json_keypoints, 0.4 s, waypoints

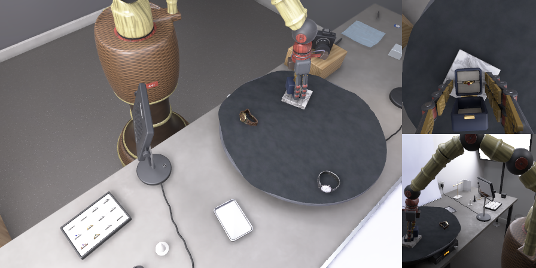R 521 549 132, 6 16 -98, 93 -37 0, 64. Camera 1194 -142 1012, -55 21 -81, 37 93 0
{"arm": {"points": [513.8, 529.8, 250.0, 482.3, 564.6, 131.8, 560.7, 533.6, 131.8]}}

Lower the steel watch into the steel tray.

{"arm": {"points": [513.5, 530.1, 256.5, 482.0, 564.9, 138.2, 560.5, 533.9, 138.3]}}
